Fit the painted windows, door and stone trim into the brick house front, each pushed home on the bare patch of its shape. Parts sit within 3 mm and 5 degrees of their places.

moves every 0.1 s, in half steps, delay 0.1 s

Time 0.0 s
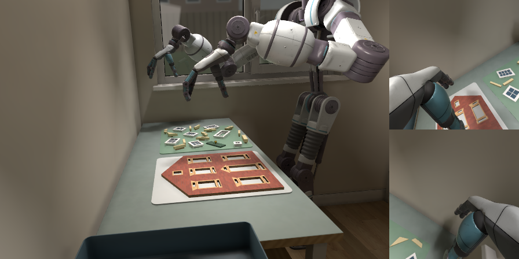C516 R456520635501600500401501489119t521486652i530630654m506630655e556514711 L511532502500600500599500511119t521513652i530370654m506370654e645507483

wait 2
B500503501
B501506501
B501509502
B502511502
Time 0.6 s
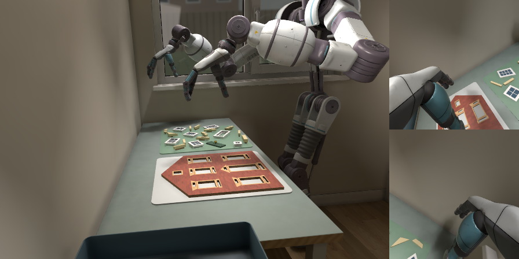C516 R456520633501600500401501489119t521486652i530630654m506630655e556514710 L511532500500600500599500511119t521513652i530370654m506370654e645507482

B502514503
B502517503
B502520504
B502522505
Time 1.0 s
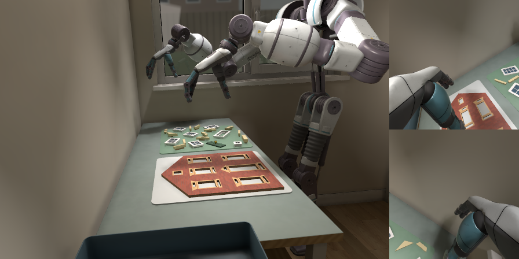C516 R456520625501600500401501488119t521486652i530630654m506630655e556514704 L512532493500600500599500512119t521513652i530370654m506370654e646507476

B503524506
B503527506
B504529506
B504531506
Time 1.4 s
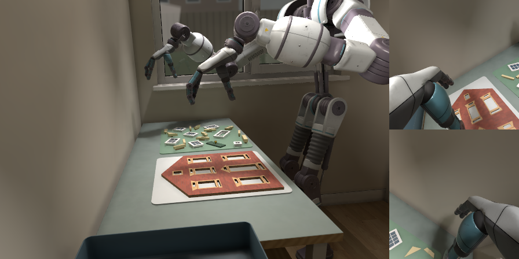C516 R456520612501600500401501487119t521486652i530630654m506630655e555514693 L514532480500600500599500513119t521513652i530370654m506370654e649507466

B504533507
B504535507
B504536508
B504538508
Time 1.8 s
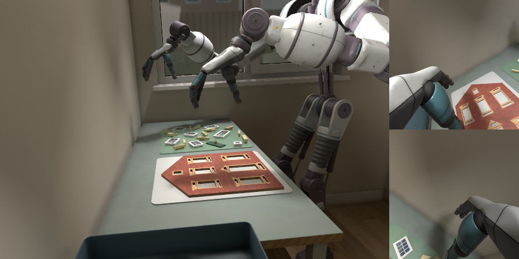C516 R457520594501600500401501485119t521486652i530630654m506630655e553514677 L517532463500600500599500515119t521513652i530370654m506370654e652507452

B505539508
B505540508
B505541509
B505542509
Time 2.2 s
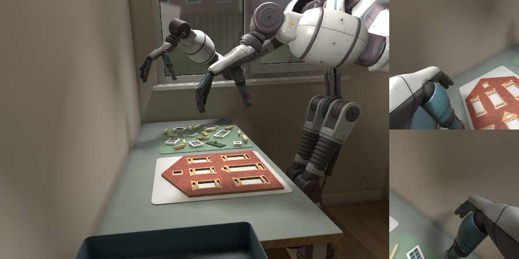C516 R458520573501600500402501483119t521486652i530630654m506630655e553514659 L521532444500600500598500518119t521513652i530370654m506370654e656507436

B505542509
B505543509
B505543509
B505543509
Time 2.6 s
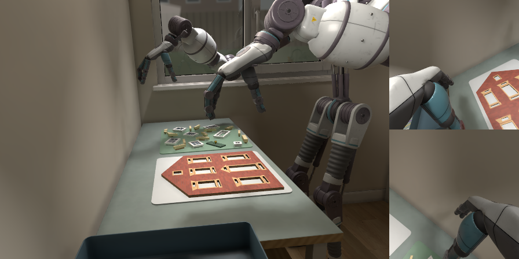C516 R460520550501600500402501480119t521486652i530630654m506630655e552514638 L527532422500600500598500520119t521513652i530370654m506370654e661507419

B505542509
B505542509
B505541509
B505541508
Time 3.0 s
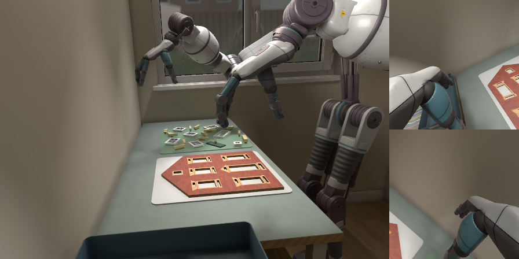C516 R462520527501600500403501478119t521486652i530630654m506630655e552514618 L532532402500600500597500523119t521513652i530370654m506370654e667507401

B504539508
B504538508
B504537508
B504536507
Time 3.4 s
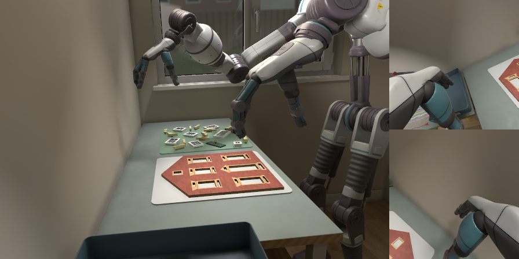C516 R465520506501600500403501475119t521486652i530630654m506630655e553514599 L538532382500600500597500525119t521513652i530370654m506370654e672507385

B504533507
B504531507
B504529507
B503528506
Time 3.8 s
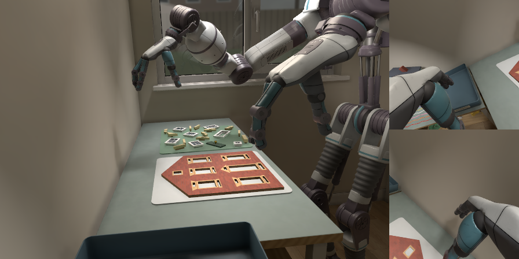C516 R467520489501600500404501473119t521486652i530630654m506630655e553514583 L543532366500600501596500527119t521513652i530370654m506370654e678507371

B503525505
B503523504
B503520504
B502518504
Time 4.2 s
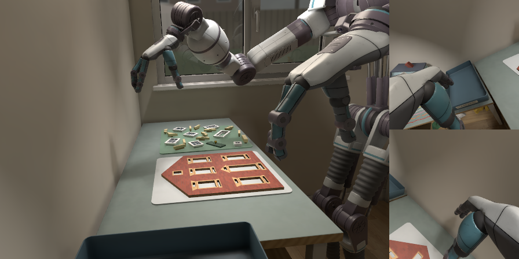C516 R470520476501600500404501472119t521486652i530630654m506630655e554514571 L547532354500600501596500528119t521513652i530370654m506370654e682507361

B502515503
B501512503
B501509502
B501506501
